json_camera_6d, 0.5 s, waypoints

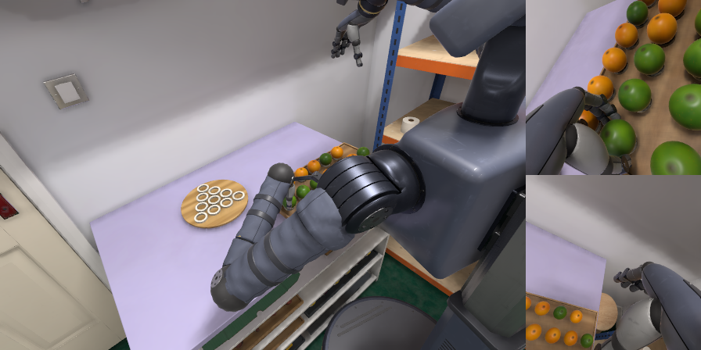R 247 -345 803, 11 78 62, -38 -54 75, 96, tips 15 -12 123, 21 106 124, 4 106 125, -13 107 122, -28 104 102. L 92 87 950, 12 78 62, -5 63 -78, 45, tips 15 -16 125, 24 -75 126, 6 -75 126, -10 -40 66, -21 -39 59. Base. Camera 706, -11 -78 -62
{"right": {"position": [0.247, -0.345, 0.803], "rotation": [-0.919, 0.318, -0.234, -0.378, -0.539, 0.752], "gripper": 0.096, "thumb": [0.015, -0.012, 0.123], "index": [0.021, 0.106, 0.124], "middle": [0.004, 0.106, 0.125], "ring": [-0.013, 0.107, 0.122], "little": [-0.028, 0.104, 0.102]}, "left": {"position": [0.092, 0.087, 0.950], "rotation": [0.992, -0.058, -0.112, -0.051, 0.629, -0.776], "gripper": 0.045, "thumb": [0.015, -0.016, 0.125], "index": [0.024, -0.075, 0.126], "middle": [0.006, -0.075, 0.126], "ring": [-0.010, -0.040, 0.066], "little": [-0.021, -0.039, 0.059]}, "base": [0.000, 0.000, 0.000]}

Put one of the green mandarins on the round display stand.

{"right": {"position": [0.246, -0.345, 0.804], "rotation": [-0.919, 0.318, -0.233, -0.378, -0.540, 0.753], "gripper": 0.096, "thumb": [0.015, -0.012, 0.123], "index": [0.021, 0.106, 0.124], "middle": [0.004, 0.106, 0.125], "ring": [-0.013, 0.107, 0.122], "little": [-0.028, 0.104, 0.102]}, "left": {"position": [0.078, 0.072, 0.937], "rotation": [0.992, -0.053, -0.119, -0.060, 0.628, -0.776], "gripper": 0.028, "thumb": [0.016, -0.034, 0.121], "index": [0.023, -0.067, 0.123], "middle": [0.006, -0.068, 0.123], "ring": [-0.010, -0.040, 0.062], "little": [-0.020, -0.039, 0.055]}, "base": [0.000, 0.000, 0.000]}
